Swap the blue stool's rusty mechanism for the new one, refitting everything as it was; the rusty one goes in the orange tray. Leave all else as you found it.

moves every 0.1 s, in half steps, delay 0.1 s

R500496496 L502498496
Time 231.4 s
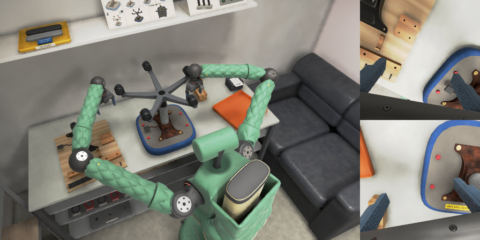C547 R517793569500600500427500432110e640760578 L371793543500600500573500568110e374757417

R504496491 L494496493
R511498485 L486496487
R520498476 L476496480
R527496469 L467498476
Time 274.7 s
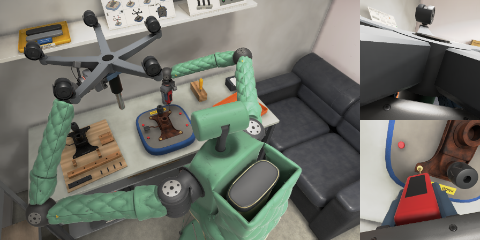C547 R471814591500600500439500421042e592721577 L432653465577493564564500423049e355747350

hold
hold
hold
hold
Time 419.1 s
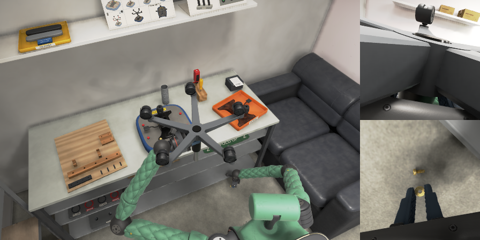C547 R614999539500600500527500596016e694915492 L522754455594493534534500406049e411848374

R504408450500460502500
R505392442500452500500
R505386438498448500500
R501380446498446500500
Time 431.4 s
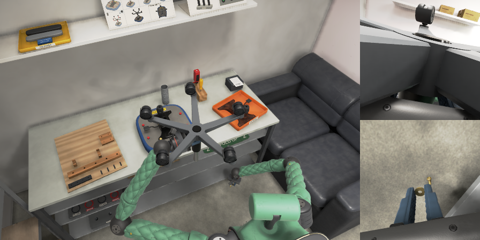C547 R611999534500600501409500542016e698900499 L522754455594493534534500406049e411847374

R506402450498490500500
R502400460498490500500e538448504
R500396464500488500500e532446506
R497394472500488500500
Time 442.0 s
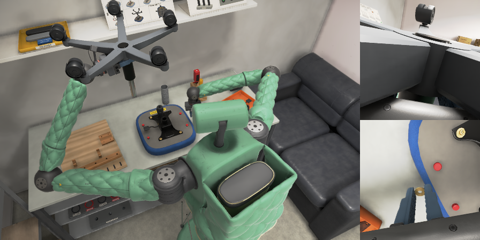C547 R514832561500600500401500485016e638748566 L443654488586493550550500414049e349748387

hold
hold
hold
hold
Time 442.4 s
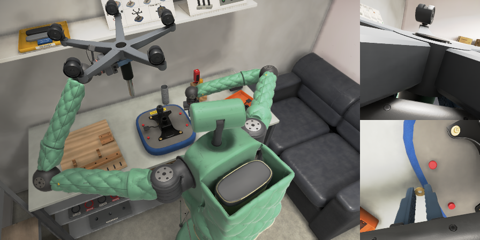C547 R512832562500600500401500485016e636748568 L442654488586493550550500414049e347748388

hold
hold
R489498507
R478500517
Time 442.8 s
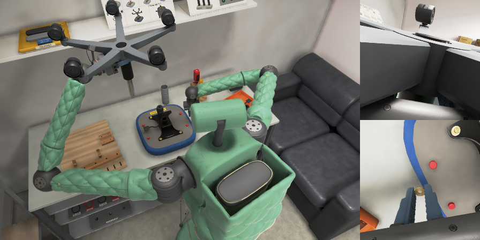C547 R512832562500600500401500485016e636748568 L442654488586493550551500414049e347748388

R460500529
R444502539
R431504547 L505488497
R424504554e408506526
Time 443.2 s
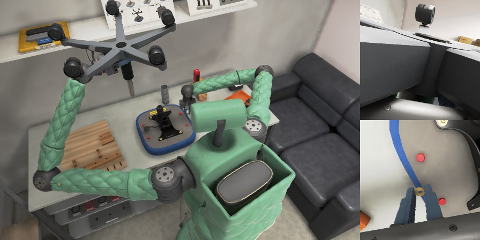C547 R503832568500600500401500485016e627749571 L442654488586493550551500414049e347748388

R420504556502502500500e408504524
R420504556e400510521
R422504556e403512517
R426504555
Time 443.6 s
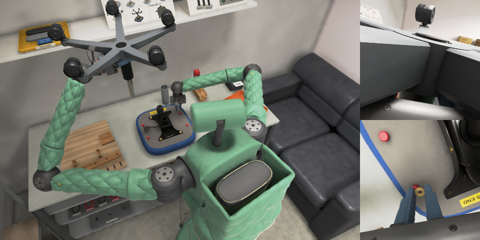C547 R488834579500600500401500485016e610749575 L442654488586493550550500414049e347748388

R437516546
R453526534
R473532519
R493526507
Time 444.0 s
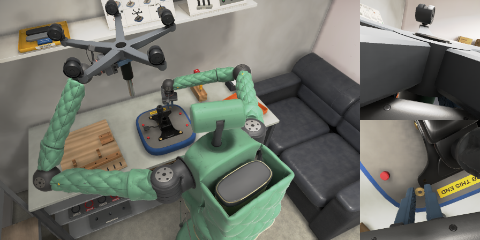C547 R472838590500600500401500486016e595752577 L441654488586493550550500414049e347748388

R504514501
hold
hold
hold
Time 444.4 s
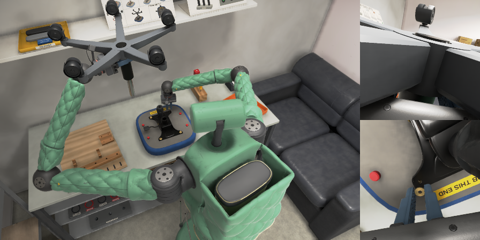C547 R470842591500600500401500485016e593754577 L442654488586493550550500414049e347748388

hold
hold
hold
hold
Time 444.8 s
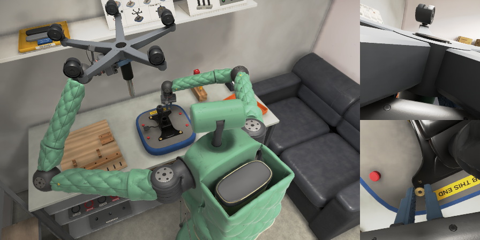C547 R470842591500600500401500485016e593754577 L441654488586493550551500414049e347748388

R504496499
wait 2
R504508499
R502520498
R502526500
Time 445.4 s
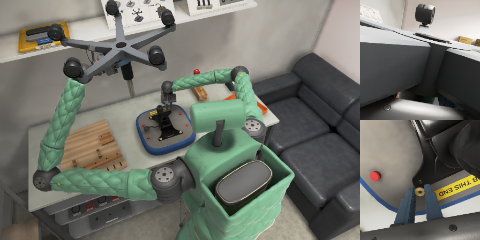C547 R470843591500600500401500485016e593754577 L442654488586493550550500414049e347748388

R502524500
R504520499
R502512498
R502508500
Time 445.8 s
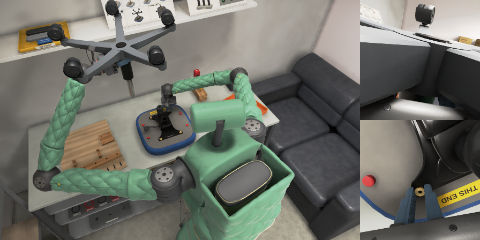C547 R470849591500600500401500485016e592757577 L442654488586493550550500414049e347748388

R502506498500500500510
R502504498500500500506
hold
hold
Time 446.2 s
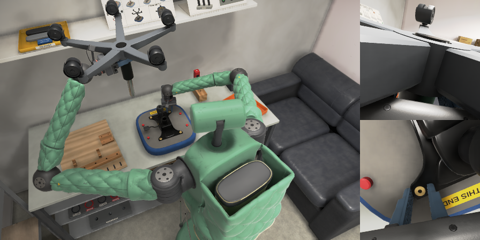C547 R470851591500600500401500486022e592758577 L442654488586493550550500414049e347748388

hold
L506488499
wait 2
R504480499
R506460497
R515438490500504500500e502472502
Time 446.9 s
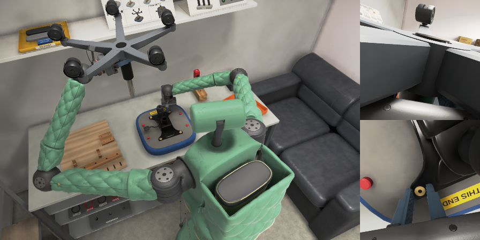C547 R470850591500600500401500485022e592758577 L442654488586493550550500414049e347748388

R529428478500506500500
R556442459500510500500
R579468440498514500500
R592482434498516500500
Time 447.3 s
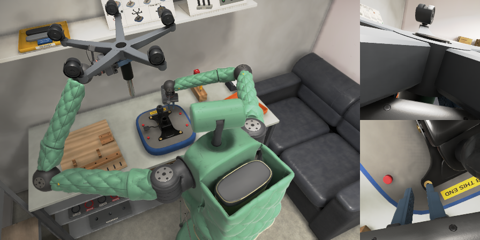C547 R476837586500600501401500490022e600751577 L442654488586493550550500414049e347748388

R594484432500516500500
R590484431500516500500e573494484
R590484431498518500500
R581484438498516500500
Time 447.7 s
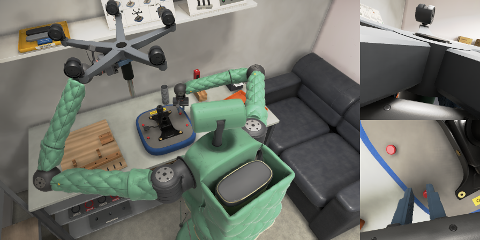C547 R495834572500600500400500502022e619749573 L442654488586493550550500414049e347748388

R574488445498514500500
R556490457500510500500
R538492473500506500500
R520494485
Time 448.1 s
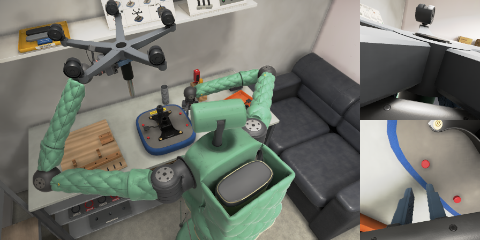C547 R510832561500600500401499512022e634749568 L442654488586493550551500414049e347748388

hold
hold
hold
hold
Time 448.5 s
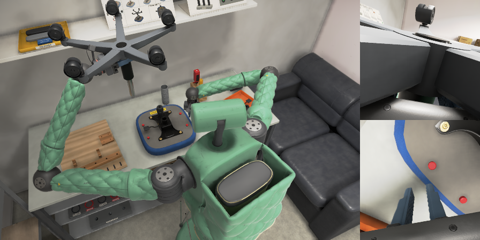C547 R513831559500600500401500513022e636749567 L442654488586493550550500414049e347748388

hold
hold
hold
hold
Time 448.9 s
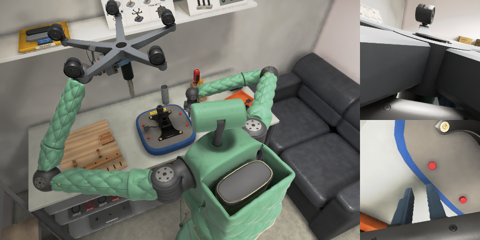C547 R513831559500600500401500513022e636749567 L442654488586493550550500414049e347748388

R500498498
B495498498
B485493495
B474489491
B465485488
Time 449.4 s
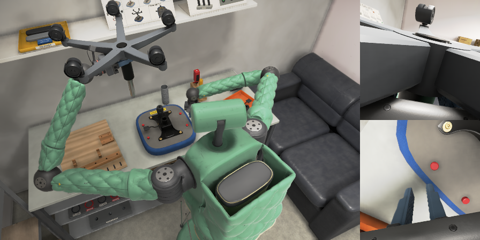C547 R515832558500600500401500514022e640749565 L443655488586493550550499413049e350748388

B456481483
B448479480
B443476480
B440474479
